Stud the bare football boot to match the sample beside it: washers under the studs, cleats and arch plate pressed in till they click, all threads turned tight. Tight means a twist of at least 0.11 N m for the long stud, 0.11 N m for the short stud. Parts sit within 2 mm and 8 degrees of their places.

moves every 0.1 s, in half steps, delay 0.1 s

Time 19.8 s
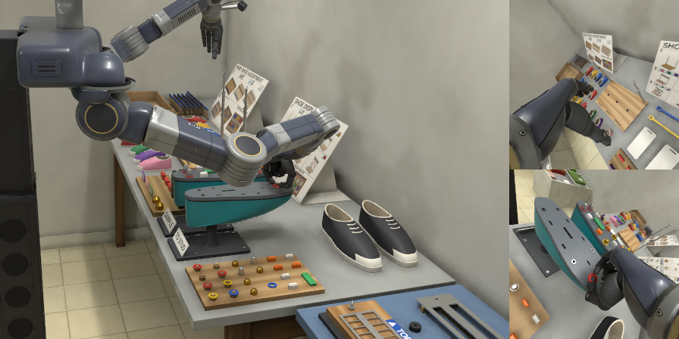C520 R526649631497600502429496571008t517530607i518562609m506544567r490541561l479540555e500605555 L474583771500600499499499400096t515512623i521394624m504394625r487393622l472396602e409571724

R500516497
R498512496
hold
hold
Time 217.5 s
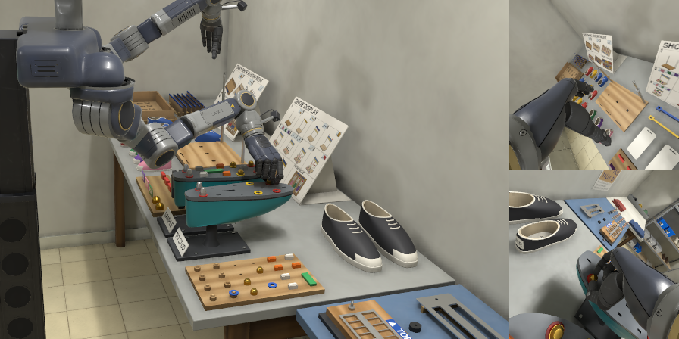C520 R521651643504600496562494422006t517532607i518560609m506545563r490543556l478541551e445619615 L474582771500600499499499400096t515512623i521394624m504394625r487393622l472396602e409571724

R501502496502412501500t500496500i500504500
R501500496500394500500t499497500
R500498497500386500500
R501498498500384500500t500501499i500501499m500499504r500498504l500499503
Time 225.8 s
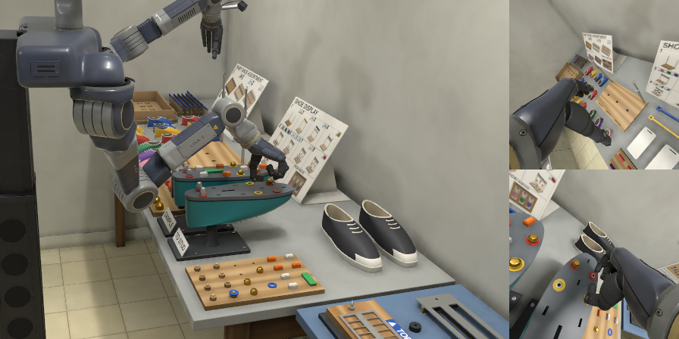C520 R520645631505600502592495538014t517527606i517567608m507543574r490540566l479539560e436641597 L474583771500600499499499400096t515512623i521394624m504394625r487393622l472396602e409571724

R496500468500412500500e547498492
R498500469502410501500e559488500
R497498470502410501500e570478501
R498498469500410503500
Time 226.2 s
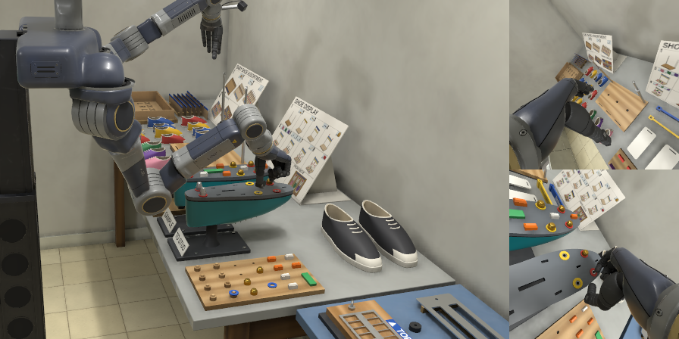C520 R520645624503600504549494587014t517527606i517567608m507543574r490540566l479539560e445642594 L474583771500600499499499400096t515512623i521394624m504394625r487393622l472396602e409571724

R497498470500414503500
R497498476502434501500
R502494484501458498500e548496468
R500496490500470500500e549514432
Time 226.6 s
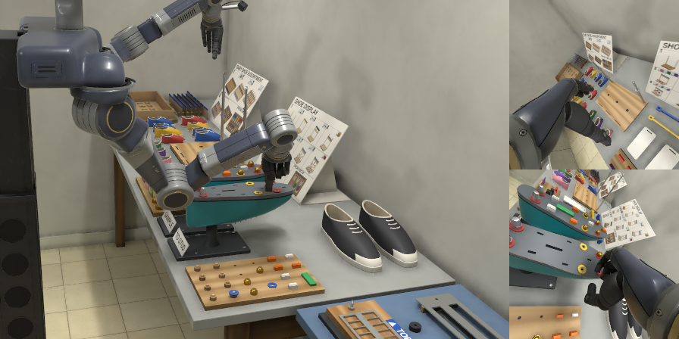C520 R519645620501600506497494600014t517527606i517567608m507543574r490540566l479539560e460637592 L474583771500600499499499400096t515512623i521394624m504394625r487393622l472396602e409571724

R497502488499472502500e549516422
R495504487499474502500e543508430
R498500489500474503500e539498442
R498500489502466501500e544490438
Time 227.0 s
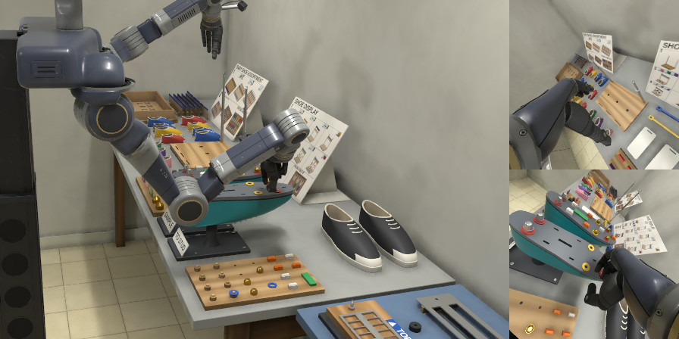C520 R519645618500600505476495597014t517527606i517567608m507543574r490540566l479539560e469639577 L474582771500600499499499400096t515512623i521394624m504394625r487393622l472396602e409571724

R498500486500452500500e558476426
R498502482500442500500e567462420
R499502477502432501500e572444424
R497504476502422501500e573422432
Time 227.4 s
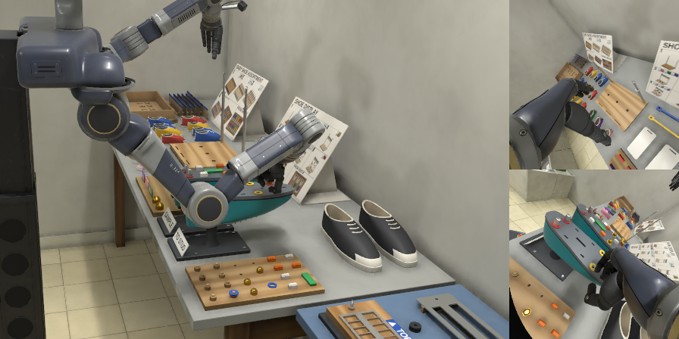C520 R519645615498600504441496581014t517527606i517567608m507543574r490540566l479539560e481635562 L474583771500600499499499400096t515512623i521394624m504394625r487393622l472396602e409571724

R497516466500430500500e559426441
R496534450500452500500e530456448
R496556440502472501500e506486447
R495574438e493500441
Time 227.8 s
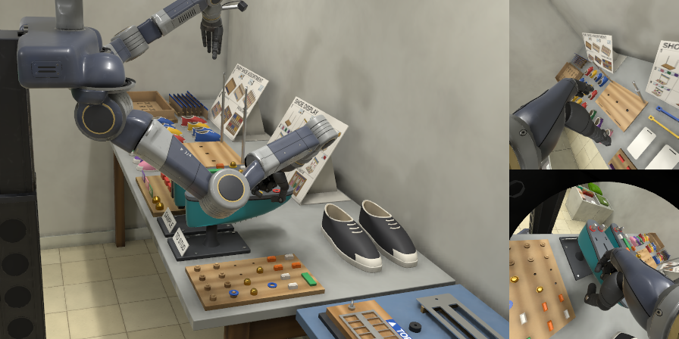C520 R518651606496600502412495548014t517527606i517567608m507543574r490540566l479539560e492622548 L474583771500600499499499400096t515512623i521394624m504394625r487393622l472396602e409571724

R494586439e488504437
R494588439e487504442
R495586442e485510460
R496584450
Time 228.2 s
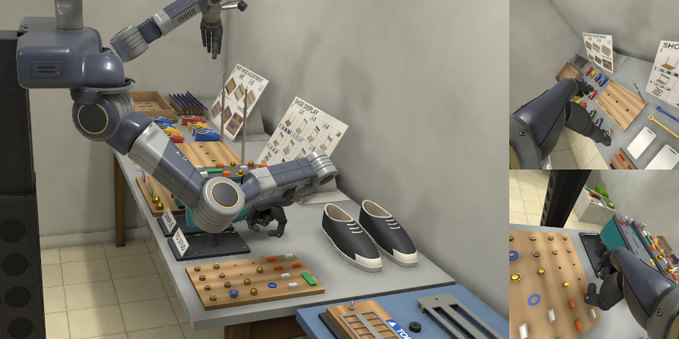C520 R518670593495600503411495546014t517527606i517567608m507543574r490540566l479539560e489623535 L474582771500600499499499400096t515512623i521394624m504394625r487393622l472396602e409571724

R494572467
R497552483
R499530494
R498512499
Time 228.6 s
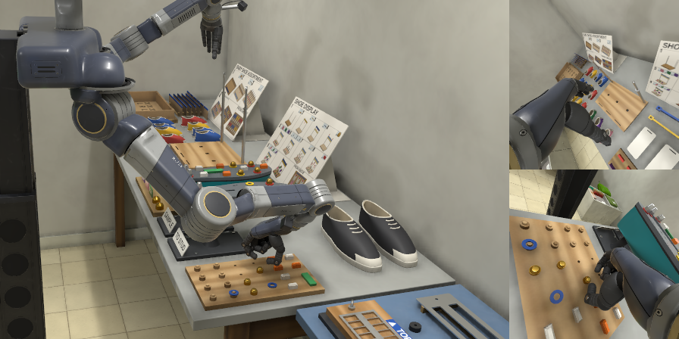C520 R517684588495600503411495546014t517527606i517567608m507543574r490540566l479539560e485627532 L474582771500600499499499400096t515512623i521394624m504394625r487393622l472396602e409571724

hold
hold
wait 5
R496508499
R492518501
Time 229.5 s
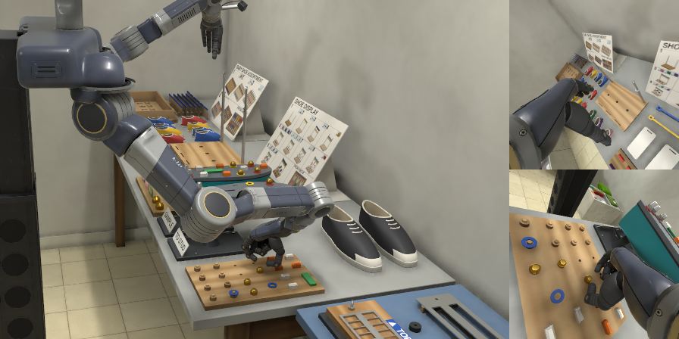C520 R517684588496600503411495546014t517527606i517567608m507543574r490540566l479539560e485628532 L474582771500600499499499400096t515512623i521394624m504394625r487393622l472396602e409571724

R494520501
R497518500
R498516499
R497514498
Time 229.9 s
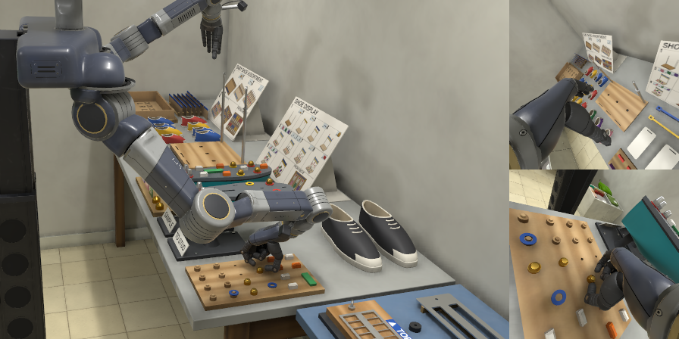C520 R516689588496600503411495546014t517527606i517567608m507543574r490540566l479539560e484629533 L474582771500600499499499400096t515512623i521394624m504394625r487393622l472396602e409571724

hold
hold
hold
Rt500505500i500495500
hold
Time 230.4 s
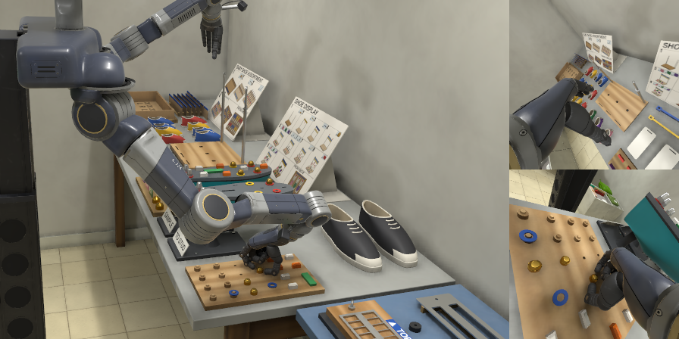C520 R516690588496600503411495546014t517527606i517567608m507543574r490540566l479539560e484629534 L474582771500600499499499400096t515512623i521394624m504394625r487393622l472396602e409571724

hold
Rt500502500i500495500
R498500499i500495500
Rt500499500i500499500
Rt500501498i500498498m500500499r500500499l500500499
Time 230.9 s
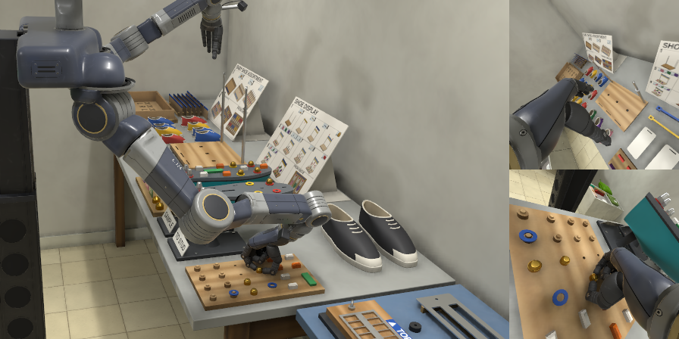C520 R516690588496600503411495546006t517531607i518561608m507543574r490540566l479539560e484629534 L474582771500600499499499400096t515512623i521394624m504394625r487393622l472396602e409571724

Rt501505497i501495497m500500497r500500497l500500498
Rt501508496i501492496l501500497
Rm500500497r500500497
Rt501508497i502491496m500500497r500500497l501501497
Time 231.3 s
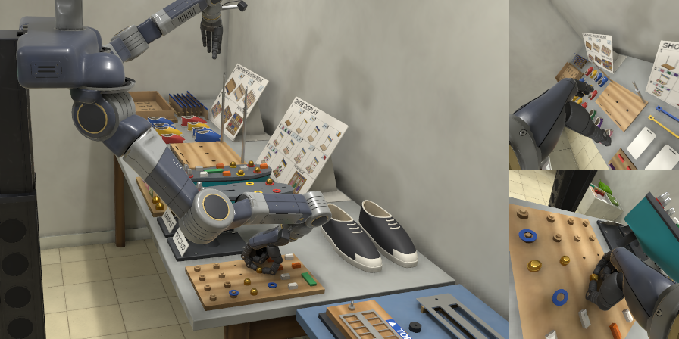C520 R516691588496600503411495546005t518532605i518560607m507543572r490540564l479539558e484629534 L474583771500600499499499400096t515512623i521394624m504394625r487393622l472396602e409571724

Rm500500497r500500497
Rm500500497r500500497l500500498
Rm500500497r500500497l500500498
hold
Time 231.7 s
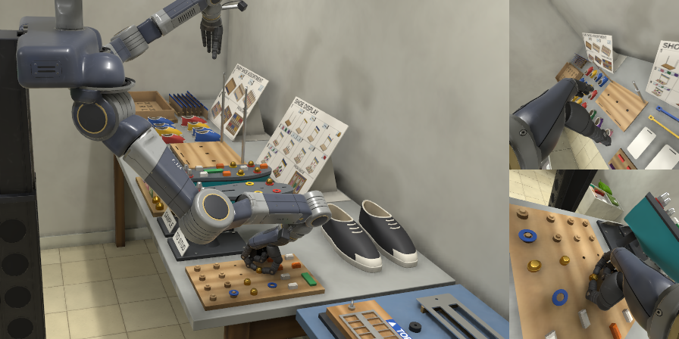C520 R516690588496600503411495546004t518532606i519560608m507543568r490540561l479540555e484629534 L474582771500600499499499400096t515512623i521394624m504394625r487393622l472396602e409571724

R498492499m500500497r500501497l500501498
R498480499
R500468503500502500500
R500458510500510500500t500508496m500501498r500501499l500501499
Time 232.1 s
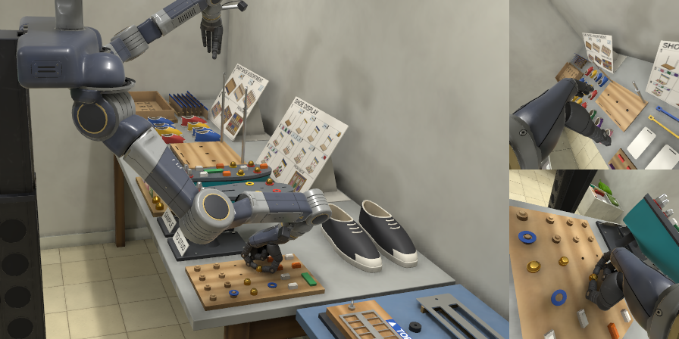C520 R516689588496600503411495546004t518533606i519560608m507544565r490541558l479540552e484629533 L474583771500600499499499400096t515512623i521394624m504394625r487393622l472396602e409571724

R504444522500520500500e510486493
R508424537500528500500
R509410546500534500500t501508496i501490495m500501499r499501499
R508406550500538500500
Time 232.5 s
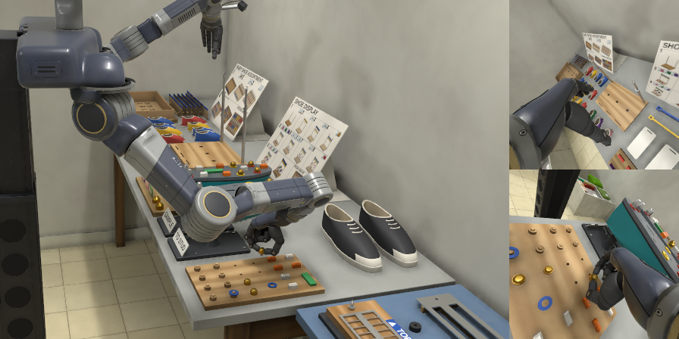C520 R518676594496600503418495557005t518533606i519560608m507545563r490541557l478541551e486627532 L474582771500600499499499400096t515512623i521394624m504394625r487393622l472396602e409571724

R510404551500538500500
R510404551500538500500e521474508
R513414558500536500500
R514432569500530500500
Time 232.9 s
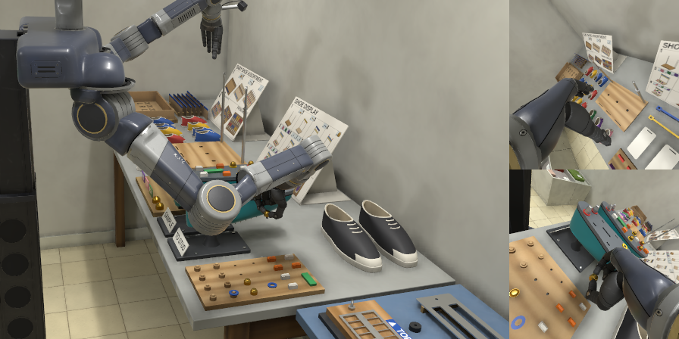C520 R520656605497600503437496578005t518533606i518560608m507545562r490542556l478541551e489623533 L474583771500600499499499400096t515512623i521394624m504394625r487393622l472396602e409571724

R517454579502520501500
R519476587
R518492582501502498500
R511500560
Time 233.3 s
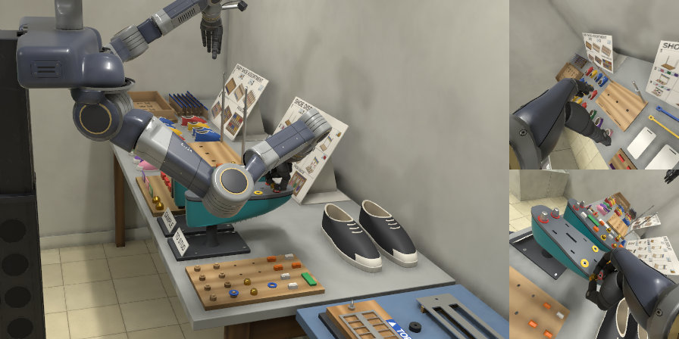C520 R524645622497600504450495587005t518533606i518560608m507545562r490542556l478541551e495616543 L474582771500600500499500400096t515512623i521394624m504394625r487393622l472396602e409571724

R507500532
R500498510
hold
R498500496
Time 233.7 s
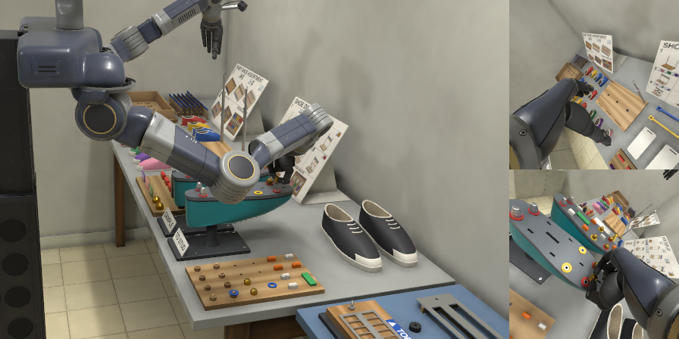C520 R526645632498600504450496587005t518533606i518560608m507545562r490542556l478541551e497614551 L474583771500600499499499400096t515512623i521394624m504394625r487393622l472396602e409571724

hold
hold
hold
hold
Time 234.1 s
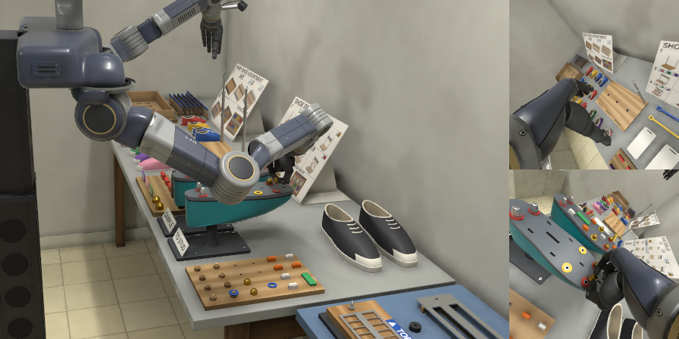C520 R526645632498600504450495587005t518533606i518560608m507545562r490542556l478541551e497614551 L474583771500600499499499400096t515512623i521394624m504394625r487393622l472396602e409571724

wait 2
R499514494
R502528494502500501500e498504499
R501524496502498501500
R500508497500492500500
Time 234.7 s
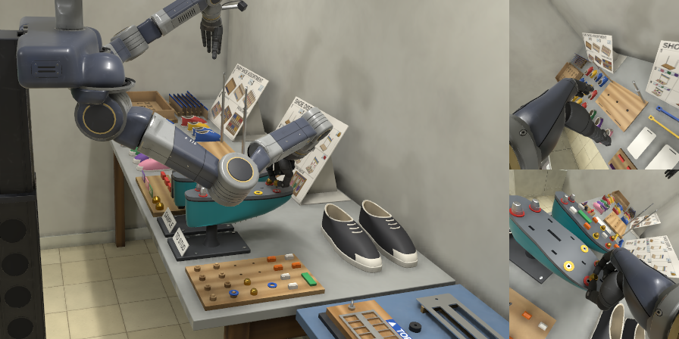C520 R526648631497600504450495587005t518533606i518560608m507545562r490542556l478541551e496615550 L474582771500600499499499400096t515512623i521394624m504394625r487393622l472396602e409571724

R497502498500480500500
R497500498500472500500
R497502498500466500500
R498500499500464500500
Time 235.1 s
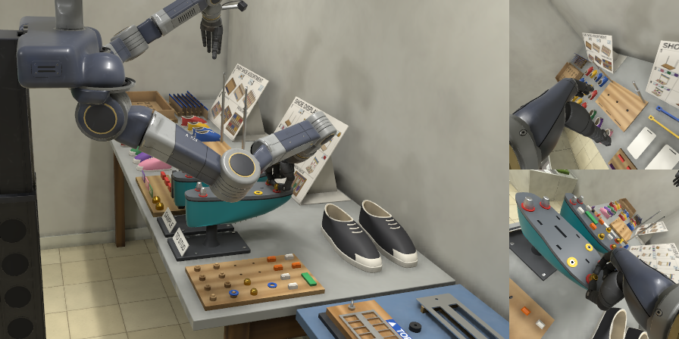C520 R526650631497600504439495579005t518533606i518560608m507545562r490542556l478541551e497612554 L474582771500600499499499400096t515512623i521394624m504394625r487393622l472396602e409571724

R498500499500464500500
R497500498500464500500
R497500498500468500500
R497500498500476500500
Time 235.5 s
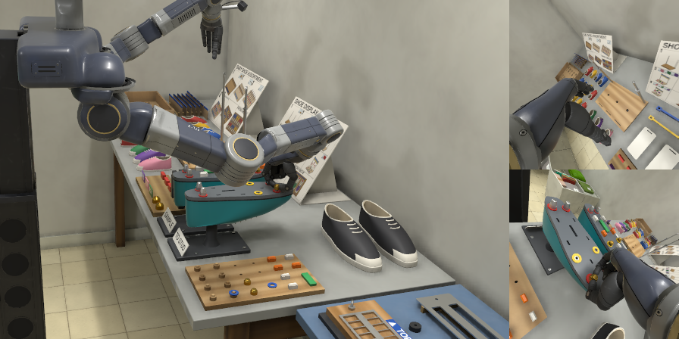C520 R526650631495600503420495560005t518533606i518560608m507545562r490542556l478541551e499607563 L474583771500600499499499400096t515512623i521394624m504394625r487393622l472396602e409571724

R498500496500488500500
R498502496498496499500
hold
hold
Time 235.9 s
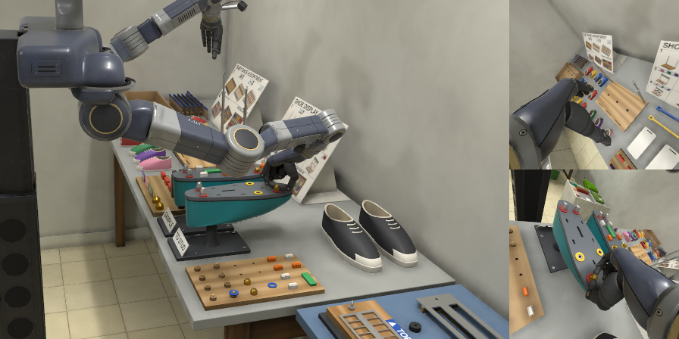C520 R526651631495600502414495551005t518533606i518560608m507545562r490542556l478541551e499604568 L474583771500600499499499400096t515512623i521394624m504394625r487393622l472396602e409571724

R498500496500530500500
R499500494501562498500e498548420
R499500494503584500500
R499500494502598501500
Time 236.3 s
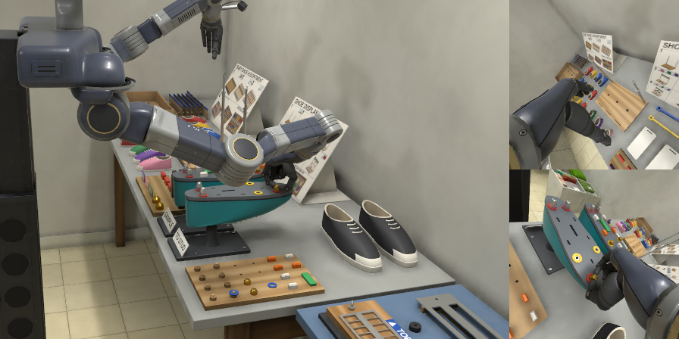C520 R526651631497600503427496568005t518533606i518560608m507545562r490542556l478541551e498609559 L474583771500600499499499400096t515512623i521394624m504394625r487393622l472396602e409571724

R499500494500604500500
R499500494500606500500e461554428
R499500494501606498500
R498500496501604498500
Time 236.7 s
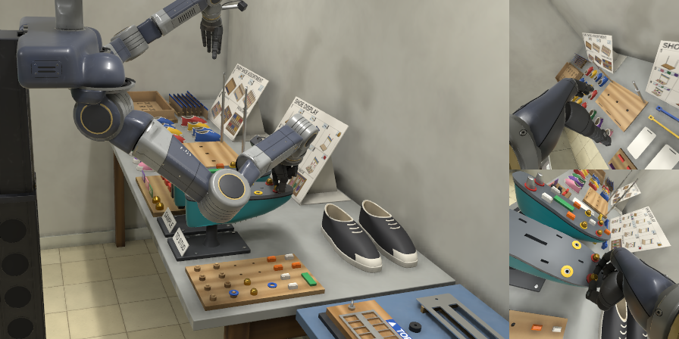C520 R527651631500600504503496600005t518533606i518560608m507545562r490542556l478541551e489625539 L474583771500600499499499400096t515512623i521394624m504394625r487393622l472396602e409571724

R498500496503602500500
R498500496503602500500
R498500496500602500500
R497500498500608500500
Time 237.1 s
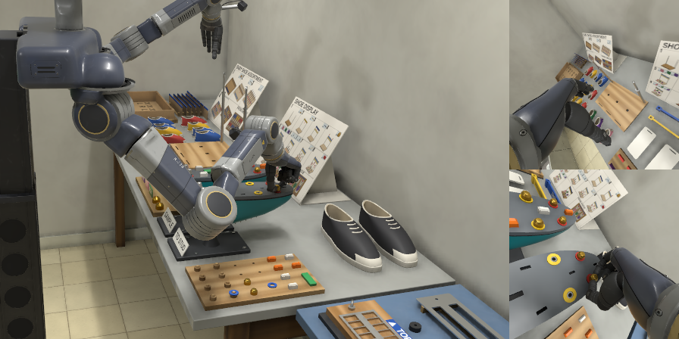C520 R527651630503600504564495577005t518533606i518560608m507545562r490542556l478541551e485630539 L474582771500600499499499400096t515512623i521394624m504394625r487393622l472396602e409571724

R497500498498614499500e508496585
R497500498498618499500
R497498498498612499500
R498498499498582499500
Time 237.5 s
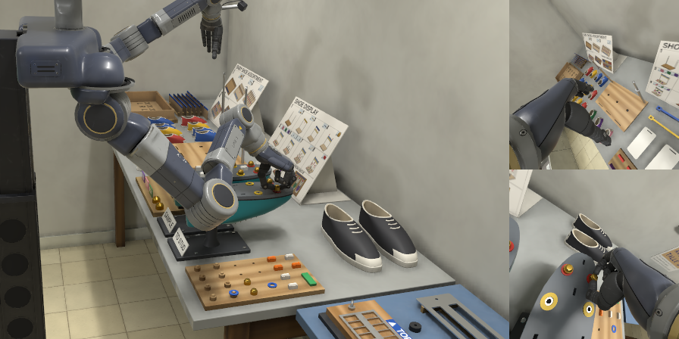C520 R526651630504600500600495505005t518532606i518560608m507545562r490542556l478541551e486630556 L474582771500600499499499400096t515512623i521394624m504394625r487393622l472396602e409571724

R500498497498552499500e503482551
R500498497500536500500
R498498499500532500500e507480532
R499498502500532500500e532448520
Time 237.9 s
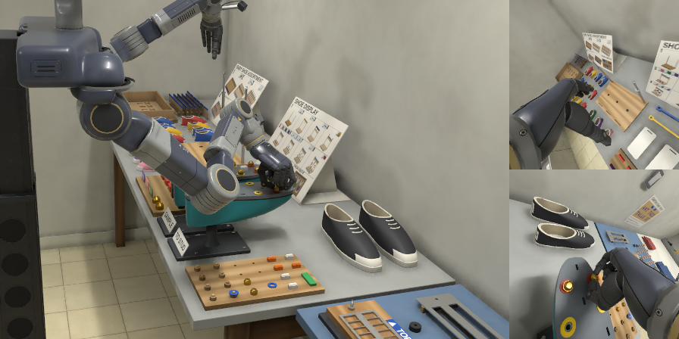C520 R526651630505600498591495459005t517532606i518560608m507545562r490542556l478541551e486627569 L474583771500600499499499400096t515512623i521394624m504394625r487393622l472396602e409571724

R497498500500532500500e559406507
R498500499500536500500e553396511
R500500497499546502500e535398530
R500498497499552502500e518412540
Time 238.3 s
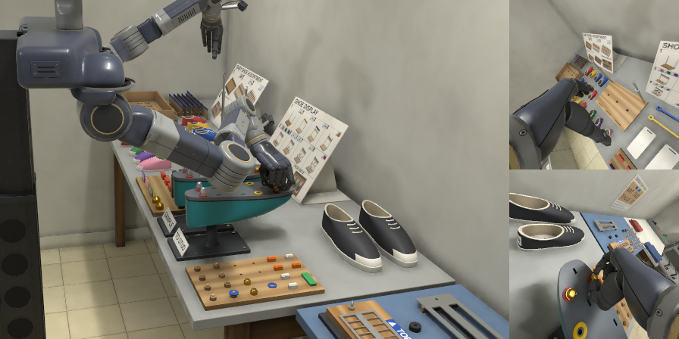C520 R526651630505600497578495438005t517533606i518560608m507545562r490542556l478541551e495612571 L474582771500600500499500400096t515512623i521394624m504394625r487393622l472396602e409571724

R500498497500534500500
hold
Re501492506
hold
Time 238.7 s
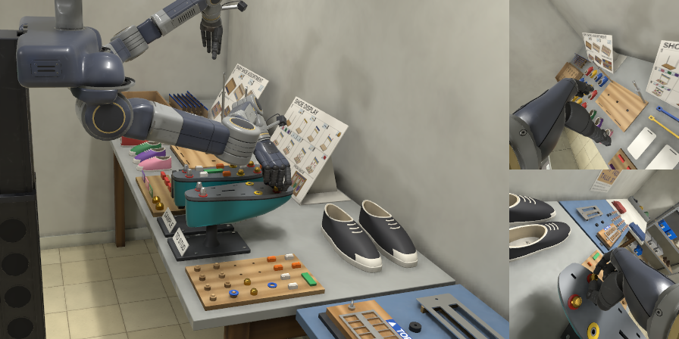C520 R526651630504600496561494421005t517533606i518560608m507545562r490542556l478541551e497601576 L474583771500600499499499400096t515512623i521394624m504394625r487393622l472396602e409571724

hold
R500498497499494502500t501505497i502493496r500501500
R500498497500486500500t500502499i500498499r500501500
R501498496502464501500t500499500i500501500r500499500
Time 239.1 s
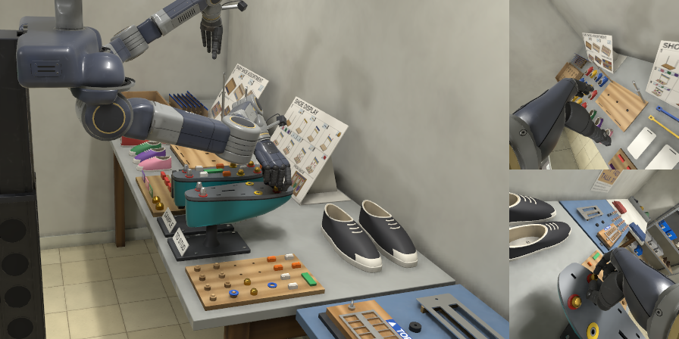C520 R526651630503600495562494422005t517533606i518560608m507545562r490542556l478541551e497600576 L474583771500600499499499400096t515512623i521394624m504394625r487393622l472396602e409571724

R502498497502440501500t499497500i499502500r500499500
R502500497500414500500t500496501i500503500e521486422
R501500496500396500500
R501498496500388500500t500498500e515476386
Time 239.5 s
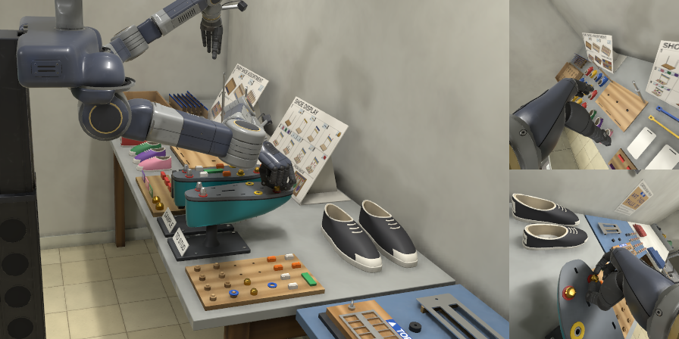C520 R526651630505600498589495455009t517530607i518562608m507545562r490542556l478541551e501599565 L474583771500600499499499400096t515512623i521394624m504394625r487393622l472396602e409571724

R500498497500386500500
R498500499502386501500t500501499i500501500m500499503r500500502l500499501e494484385
R498500499502390501500m500498507r500499504l500499503
R500498500502406501500m500498507r500499503e490468429
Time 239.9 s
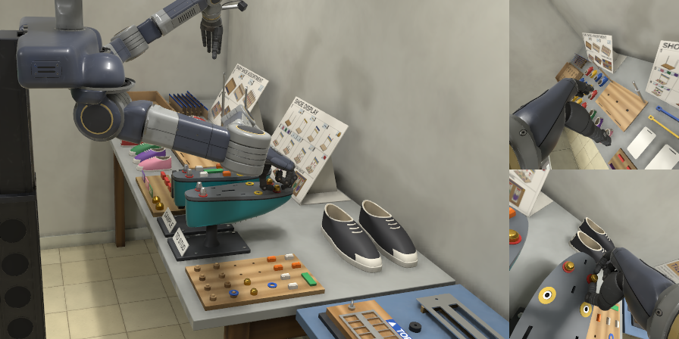C520 R527651630505600501593495537012t517528607i518564608m507545563r490542557l478541551e502595540 L474582771500600499499499400096t515512623i521394624m504394625r487393622l472396602e409571724

R500496500503424500500m500499507r500499506l501499505
R500496500502432501500m500500505e494478471
R500498500502436501500r500500504l500500503
R503498500503436500500m500501502r500500502l500500502
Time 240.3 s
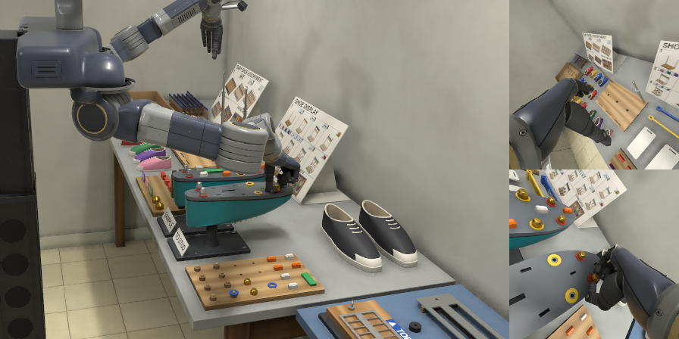C520 R526651630503600503554496584010t517529606i518565608m507543572r490540563l479539557e500589529 L474582771500600499499499400096t515512623i521394624m504394625r487393622l472396602e409571724

R501498498502436501500r500500502l500500502
R500496500502436501500
R499498502503426500500e498570540
R497500500501414498500e500576569
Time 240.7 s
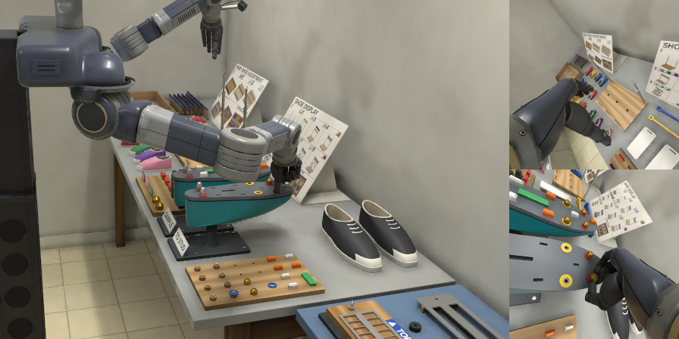C520 R527651631500600505510495599010t517529606i518565608m507544574r490540566l478539559e499595529 L474582771500600499499499400096t515512623i521394624m504394625r487393622l472396602e409571724

R496502499500406500500
R496500499498400499500
R496498502500402500500
R494496501500416500500e507458618
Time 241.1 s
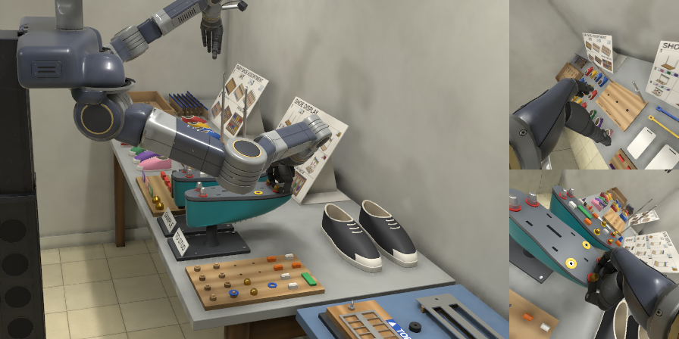C520 R527651631497600504445495583010t517529606i518565608m507544574r490540566l478539559e501603546 L474582771500600499499499400096t515512623i521394624m504394625r487393622l472396602e409571724

R496496499500438500500
R498496496500468497500
hold
R499498494498500499500
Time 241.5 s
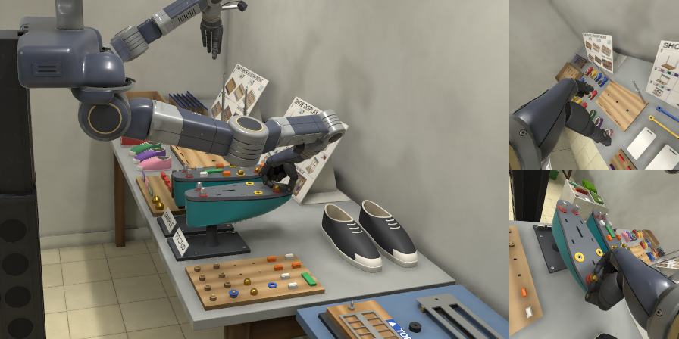C520 R526651632495600503414494550010t517529606i518565608m507544574r490540566l478539559e501597565 L474583771500600499499499400096t515512623i521394624m504394625r487393622l472396602e409571724

hold
hold
Rt500505500i500494499
R498500496500502500500
